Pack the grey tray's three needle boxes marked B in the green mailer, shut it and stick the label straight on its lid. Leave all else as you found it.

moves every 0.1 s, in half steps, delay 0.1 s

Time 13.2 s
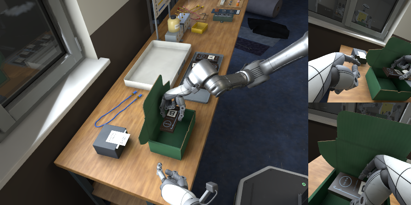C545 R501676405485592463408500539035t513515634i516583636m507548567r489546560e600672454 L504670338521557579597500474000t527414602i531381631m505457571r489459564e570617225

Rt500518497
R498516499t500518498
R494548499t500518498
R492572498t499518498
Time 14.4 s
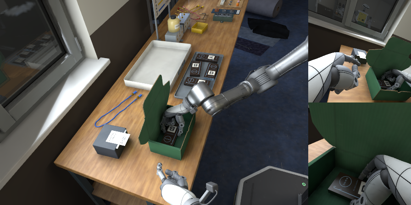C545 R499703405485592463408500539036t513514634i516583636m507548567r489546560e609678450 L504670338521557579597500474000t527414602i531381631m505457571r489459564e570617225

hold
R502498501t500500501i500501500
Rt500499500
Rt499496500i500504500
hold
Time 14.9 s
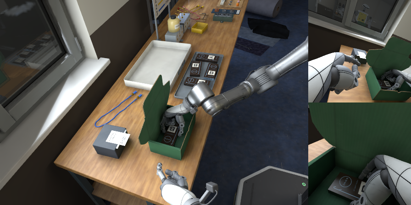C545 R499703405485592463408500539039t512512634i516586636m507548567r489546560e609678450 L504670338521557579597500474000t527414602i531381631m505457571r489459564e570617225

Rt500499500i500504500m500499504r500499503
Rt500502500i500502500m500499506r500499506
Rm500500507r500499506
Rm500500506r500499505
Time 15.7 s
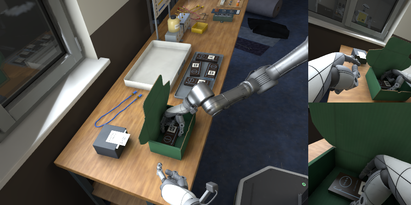C545 R499703405485592463408500539041t512511634i516590636m507547577r489543569e609678450 L504670338521557579597500474000t527414602i531381631m505457571r489459564e570617225

hold
Rm500500501
Rm500500502r500500501
hold
R503490499t499499500i500499500m500500502r500500502
R503450499499500502500t500503500i501494500m500500499r500501500
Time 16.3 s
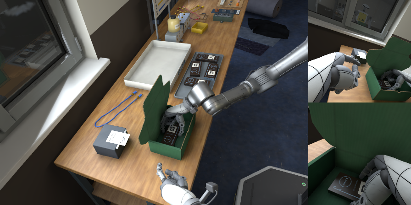C545 R499703405485592463408500539041t512511634i516590636m507547579r489543570e609678450 L504670338521557579597500474000t527414602i531381631m505457571r489459564e570617225

R506406501t500500499i500501500m500500501r500500501
R516388516497500501500t500502500i500498500m500499500e475474530
R532398533497498501500t500499500i500503500m500500501
R549430562t500499500i500502500
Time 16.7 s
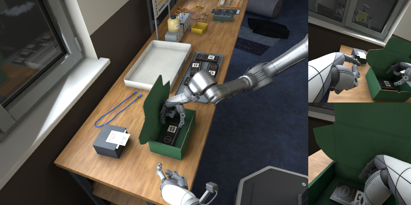C545 R501685407484591462408500539039t512512634i516588636m507547580r489543571e606676453 L504670338521557579597500474000t527414602i531381631m505457571r489459564e570617225

R565462586500496500500
R573484597501496498500
R573490600501496498500
R569496604501496498500e576486576
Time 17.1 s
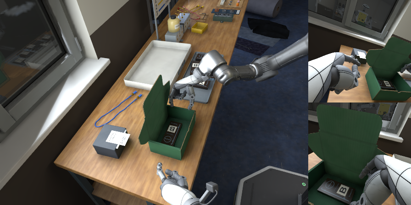C545 R514678423484591461407499537041t512511634i516590636m507547580r489543572e615674465 L504670338521557579597500474000t527414602i531381631m505457571r489459564e570617225

R561500609501494498500
R549504613
R540506617498496499500
R534510618498496499500
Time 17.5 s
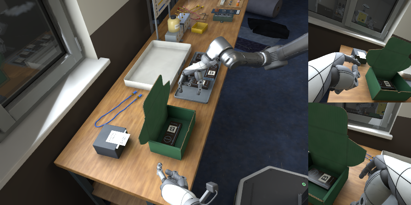C545 R525678446486591461406500534042t512511634i516590636m507547580r489543572e631671480 L504670338521557579597500474000t527414602i531381631m505457571r489459564e570617225

R530512618500494500500
R529512620
R529512620500496500500
R530512618500496500500
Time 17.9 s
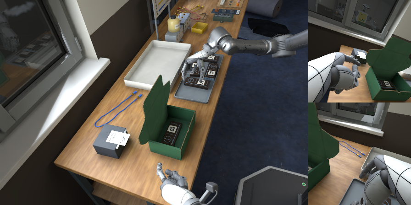C545 R531680470487591460405500531042t512511634i516590636m507547580r489543572e644664491 L504670338521557579597500474000t527414602i531381631m505457571r489459564e570617225

R528512617499496502500
R528510617499496502500
R528510617500496500500
R528512617500496500500
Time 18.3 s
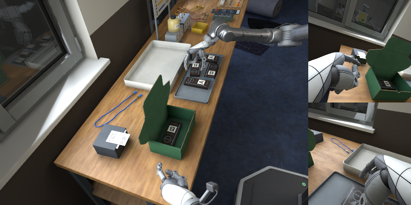C545 R536683494488590459404500527042t512511634i516590636m507547580r489543572e653655499 L504670338521557579597500474000t527414602i531381631m505457571r489459564e570617225

R527512619500496500500
R528512617500496500500
R528510610500496500500
R519506570 L503498499
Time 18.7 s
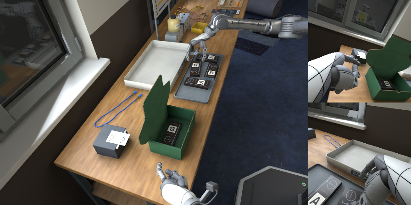C545 R541686518490590458403500524042t512511634i516590636m507547580r489543572e654647504 L504670338521557579597500474000t527414602i531381631m505457571r489459564e570617225

hold
hold
hold
R501498498
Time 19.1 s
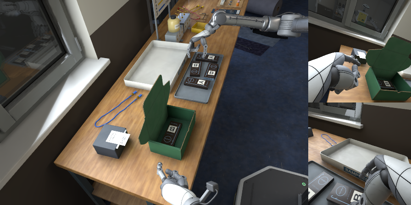C545 R543687524490590458403500524042t512511634i516590636m507547580r489543572e653645506 L504670338521557579597500474000t527414602i531381631m505457571r489459564e570617225

hold
R501516491
R499548474
R498566468
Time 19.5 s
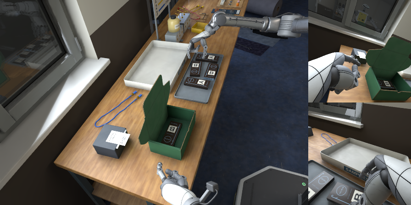C545 R543689523490590458403500524042t512511634i516590636m507547580r489543572e653645505 L504670339521557579597500474000t527414602i531381631m505457571r489459564e570617225

R499558478
R501544491
R502536497
R503522499
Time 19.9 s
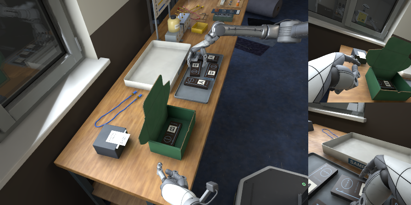C545 R542701519490590458403500523042t512511634i516590636m507547580r489543572e653651502 L504670338521557579597500474000t527414602i531381631m505457571r489459564e570617225

R502508501
hold
R501498498
Rt501502500i500497500
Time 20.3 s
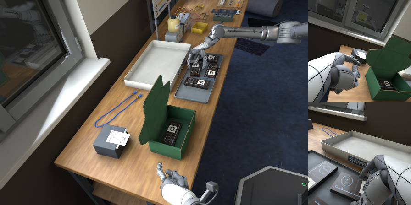C545 R542703520490590458403500524042t512511634i516590636m507547580r489543572e652653501 L504670338521557579597500474000t527414602i531381631m505457571r489459564e570617225

Rt501505500i500494500
Rt502509500i500491500
Rt502510500i500502499
Rt499500500i500497499
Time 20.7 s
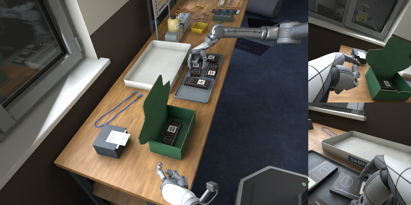C545 R542703520490590458403500524035t513515634i516586636m507547580r489543572e653653501 L504670338521557579597500474000t527414602i531381631m505457571r489459564e570617225

Rt500505500i501489499m500500497r500501498
Rt500509499i502480498r500500497
Rt500515498m500500496r500500497
Rt501518497i501483497m500500497r500500497
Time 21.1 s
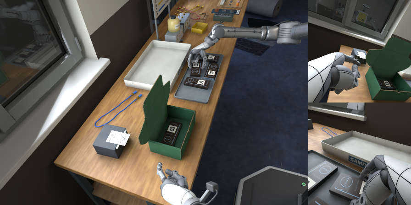C545 R542703520490590458403500524035t513515634i517584635m507547578r489544569e652653501 L504670338521557579597500474000t527414602i531381631m505457571r489459564e570617225

Rt501518497m500500497r500500497
Rt501518497i501483497m500500497r500500497
Rt501517497m500500497r500501497
Rt501517497m500500497r500501497
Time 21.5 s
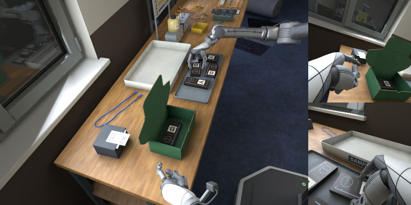C545 R542703520490590458403500524034t513516634i516584635m507547573r489544565e653653501 L504670338521557579597500474000t527414602i531381631m505457571r489459564e570617225

Rt501517498m500500497r500501497
Rt501517498m500500497r500501497
Rt501517498m500501497
Rt501518498r500501498
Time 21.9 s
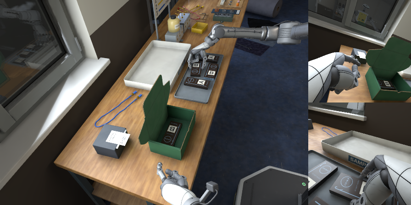C545 R542703520490590458403500524034t513515634i516584635m507547570r489545562e653653501 L504670338521557579597500474000t527414602i531381631m505457571r489459564e570617225

Rt501518498r500501499
Rt501518497
Rt501517497
R501494498t501517497
R501474491t500517497
R496452479500502500500t500517498
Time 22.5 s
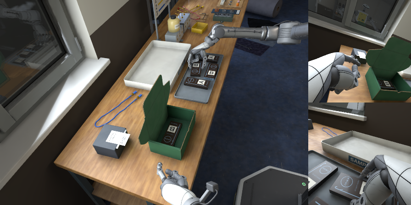C545 R542702519490590458403500524035t513516634i516584635m507548568r489546560e653653501 L504670338521557579597500474000t527414602i531381631m505457571r489459564e570617225

R491446445t500518498
R483450411500504500500t500518498
R479456390500506500500t500518497
R477458386500506500500t500518497
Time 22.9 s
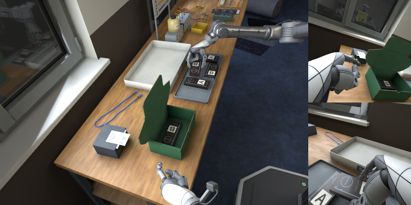C545 R539692506489590459403500526035t513516634i516584635m507548568r489546560e655652501 L504670338521557579597500474000t527414602i531381631m505457571r489459564e570617225

R477460386499504502500t500518497
R477462386499504502500t500517497
R477468386t500517497
R477470386498502499500t500517497e456538464
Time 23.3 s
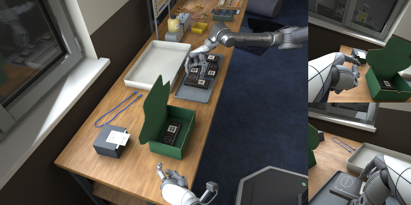C545 R534685483487590459405500530035t513516634i516584635m507548568r489546560e653658497 L504670338521557579597500474000t527414602i531381631m505457571r489459564e570617225

R475474385498502499500t500518498e449540460
R476478383t500518498
R474480384499502502500t500518498
R473480386t500518497
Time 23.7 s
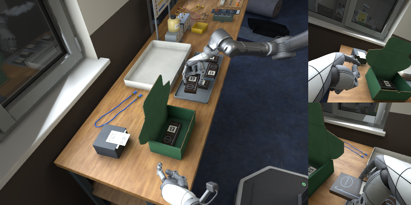C545 R529680459487590459405500531035t513516634i516584635m507548568r489546560e643665490 L504670338521557579597500474000t527414602i531381631m505457571r489459564e570617225

R464482388500502500500t500518497
R458486391500502500500t500518497
R449490395500504500500t500517497
R442494398498504499500t500517497
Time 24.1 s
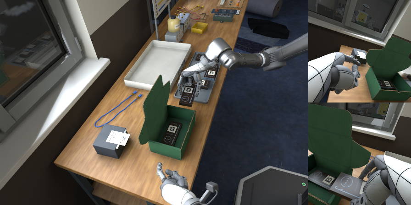C545 R521677436486590459406500533034t513516634i516584635m507548568r489546560e629671479 L504670338521557579597500474000t527414602i531381631m505457571r489459564e570617225

R438494400499504502500t500517497
R438494400499506502500t500518498
R438494400499506502500t500518498
R441494407500506500500t499517498e427490431
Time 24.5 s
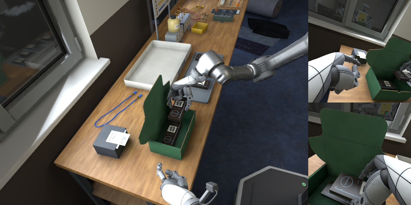C545 R507676415484590459407500537035t513516634i516584635m507548568r489546560e611674464 L504670338521557579597500474000t527414602i531381631m505457571r489459564e570617225

R463496441t499518497e453490458
Rt499518497
R503498502t499518497
Rt499517497
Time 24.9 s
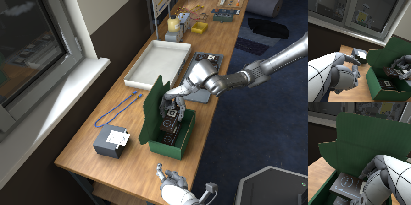C545 R501676405484590460408501539035t513516634i516584635m507548568r489546560e601672454 L504670338521557579597500474000t527414602i531381631m505457571r489459564e570617225

Rt499517497
Rt499518497
R502500501t499518498
R503500502t499518498
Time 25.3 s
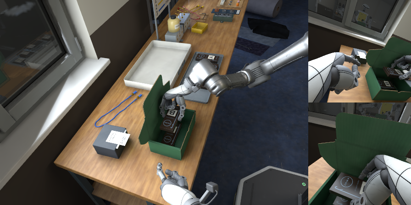C545 R501676405484590460408501539035t513516634i516584635m507548568r489546560e601672454 L504670338521557579597500474000t527414602i531381631m505457571r489459564e570617225

Rt499518497
Rt499518497
Rt499518497
Rt499517497
R500518500t499517497
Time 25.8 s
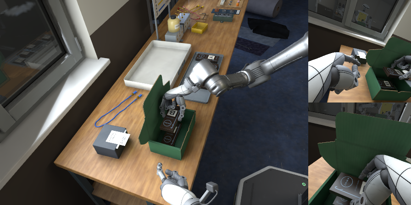C545 R501676405484590460408501539034t513516634i516584635m507548568r489546560e602672455 L504670338521557579597500474000t527414602i531381631m505457571r489459564e570617225

R494556499t499518497
R494584499t499518497
R498590499t499518497
R503576499t499518497
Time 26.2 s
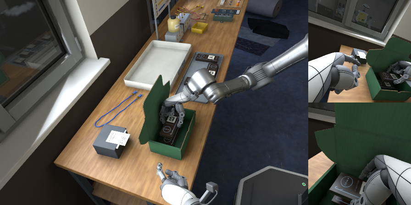C545 R499689405484590460408501539035t513516634i516584635m507548568r489546560e605675453 L504670338521557579597500474000t527414602i531381631m505457571r489459564e570617225

R502554501t499517497e516512496
R502530501t499509499i501491499e507504500
Rt500500501i500500501
Rt500499500i500501500
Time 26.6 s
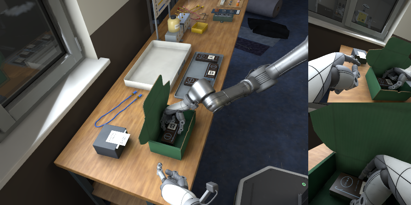C545 R499699404484590460408501539035t513515634i516584635m507548568r489546560e609678452 L504670338521557579597500474000t527414602i531381631m505457571r489459564e570617225

R503498502
Rt500500499i500500499
Rt500499500i500501500
Rt499497500i500503500
Ri500503500
Rt500499500i500503500m500499503r500499503
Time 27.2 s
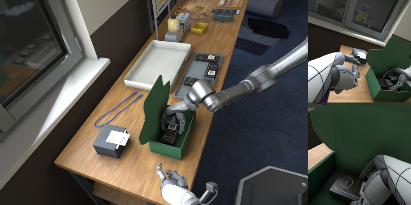C545 R500699405484590460408500539041t512511634i516588635m507548568r489546560e609678452 L504670338521557579597500474000t527414602i531381631m505457571r489459564e570617225

Rt500501500m500499507r500498506
Rm500498508r500497507
Rm500500507r500499507
Rm500500505
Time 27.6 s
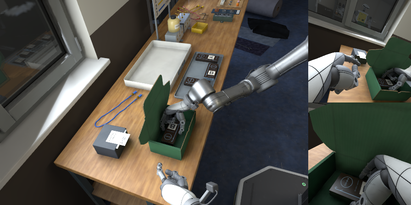C545 R500699405484590460408501539041t512512634i516590635m507546576r489543567e609678452 L504670338521557579597500474000t527414602i531381631m505457571r489459564e570617225

Rr500500503
hold
R503470499t500499500i500501500
R504422500502500501500m500500501
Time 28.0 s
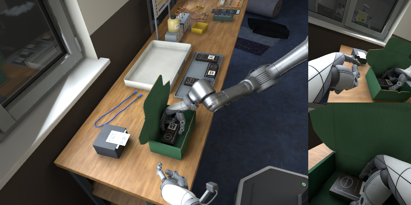C545 R500699405484590460408501539041t512512634i516590635m507547579r489543571e609678452 L504670338521557579597500474000t527414602i531381631m505457571r489459564e570617225

R516398516
R536406545
R556436573e527486565
R572464594
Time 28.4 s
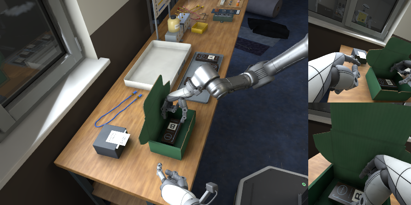C545 R504681410483590461408499539042t512511634i516591635m507547580r489543571e607675455 L504670338521557579597500474000t527414602i531381631m505457571r489459564e570617225

R576484603
R577492604501498498500
R575496605
R571500607
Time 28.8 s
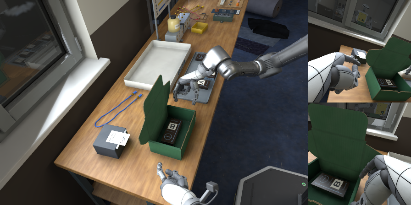C545 R519678430483591461408500538042t512511634i516591635m507547580r489543571e621674470 L504670338521557579597500474000t527414602i531381631m505457571r489459564e570617225

R567506610
R563510612501500498500
R562512611
R562512611503498499500
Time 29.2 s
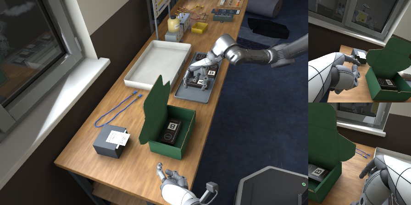C545 R532679453484591461408500538042t512511634i516591635m507547580r489543571e640671483 L504670338521557579597500474000t527414602i531381631m505457571r489459564e570617225

R560512610
R560512610
R560512610501500498500
R560512610
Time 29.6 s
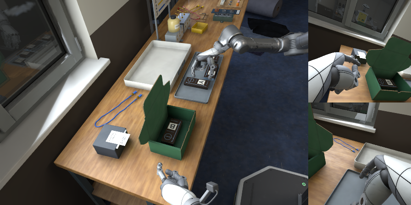C545 R544682475484591462407500537042t512511634i516591635m507547580r489543571e658663492 L504670338521557579597500474000t527414602i531381631m505457571r489459564e570617225

R560514610
R560514610503500499500
R560514610
R560512610
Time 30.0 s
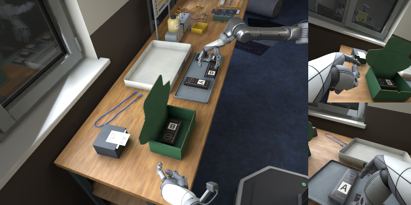C545 R556685498485592463407500537042t512511634i516591635m507547580r489543571e673653498 L504670338521557579597500474000t527414602i531381631m505457571r489459564e570617225

R548508587
R526502543
R507500509
hold
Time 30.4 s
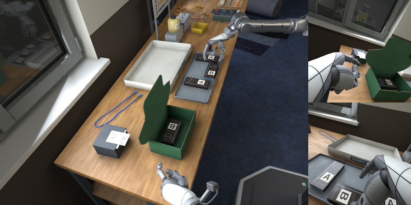C545 R564687513485592463407500537042t512511634i516591635m507547580r489543571e680645501 L504670339521557579597500474000t527414602i531381631m505457571r489459564e569617225

hold
hold
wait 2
R502498497
hold
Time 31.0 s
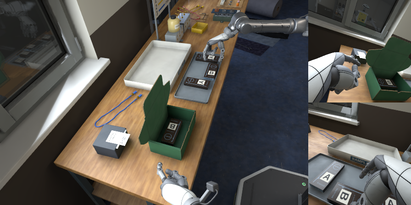C545 R563687513485592463407500537042t512511634i516591635m507547580r489543571e680646501 L504670339521557579597500474000t527414602i531381631m505457571r489459564e569617225

hold
hold
R494532490
R486564480
R488568481
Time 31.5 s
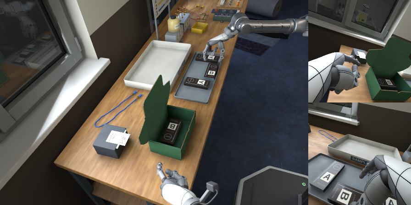C545 R563689512485592463407500537042t512511634i516591635m507547580r489543571e680647500 L504670338521557579597500474000t527414602i531381631m505457571r489459564e569617225

R496548491
R502526497
hold
R503500499
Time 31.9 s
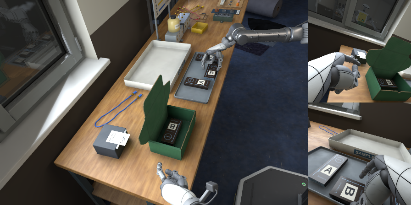C545 R561700509485592463407500537042t512511634i516591635m507547580r489543571e678653497 L504670338521557579597500474000t527414602i531381631m505457571r489459564e569617225

hold
R500498500
R491498504
R482498508
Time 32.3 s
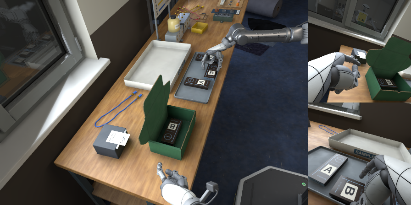C545 R561700509485592463407500537042t512511634i516591635m507547580r489543571e678653497 L504670338521557579597500474000t527414602i531381631m505457571r489459564e569617225

R476498509
R476498509
R484498507
Rt500501500
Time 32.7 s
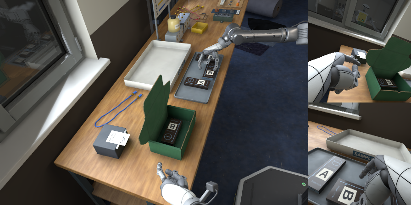C545 R556700511485592463407500537042t512510634i516591635m507547580r489543571e673654498 L504670338521557579597500474000t527414602i531381631m505457571r489459564e569617225

hold
hold
R514498497500498500500
R523500493
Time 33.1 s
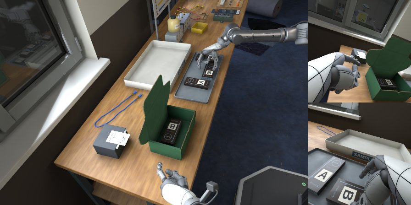C545 R556700511485592463407500537042t512511634i516591635m507547580r489543571e672654498 L504670338521557579597500474000t527414602i531381631m505457571r489459564e570617225

R520504493500498500500
R509506496
R503512499
R500514500
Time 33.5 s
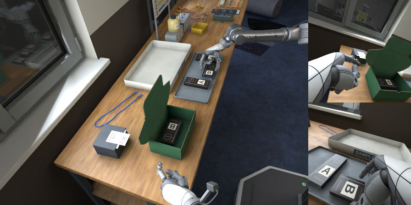C545 R559701510486592463407500536042t512511634i516591635m507547580r489543571e675653497 L504670338521557579597500474000t527414602i531381631m505457571r489459564e570617225

R500510500
hold
hold
R503498499i500498500
Rt500503500i500495500
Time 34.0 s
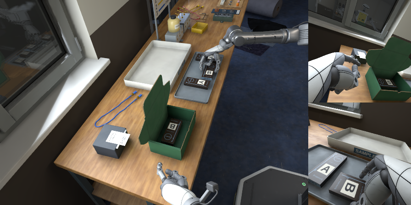C545 R559703511486592463407500536042t512511634i516591635m507547580r489543571e675654497 L504670338521557579597500474000t527414602i531381631m505457571r489459564e570617225

Rt501507500i500491500
Rt501509500i500490500
Rt499498500i500499500
Rt500504500i501494500m500500499r500500499
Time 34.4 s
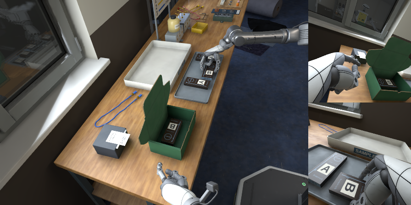C545 R559703511486592463407500536035t513514634i516585636m507547580r489543571e675654497 L504670338521557579597500474000t527414602i531381631m505457571r489459564e569617225

Rt500512499i501487498m500500496r500500497
Rt501517498i502484497
Rt501517498m500500496r500500497
Rt501519497i502483497m500500497r500500497
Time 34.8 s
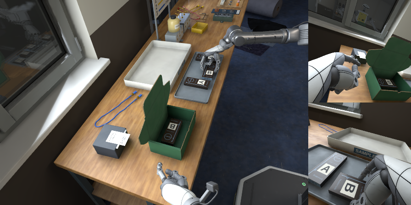C545 R559703511486592463407500536034t513514634i516583635m507547577r489543568e675654497 L504670338521557579597500474000t527414602i531381631m505457571r489459564e569617225

Rt501519497m500500497r500500497
Rt501518497m500500497r500501497
Rt501518497m500500497r500501497
R501494498t501518498m500500497r500501497
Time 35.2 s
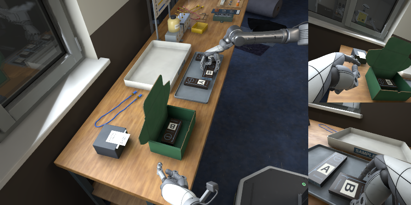C545 R559703511486592463407500536034t513515634i517583635m507547573r489544564e675654497 L504670338521557579597500474000t527414602i531381631m505457571r489459564e569617225

R497472489t501518498m500500497r500501497
R489450475t501518498m500501497
R474444442t501518497r500501499
R457448409t501518497m500501499r500502499
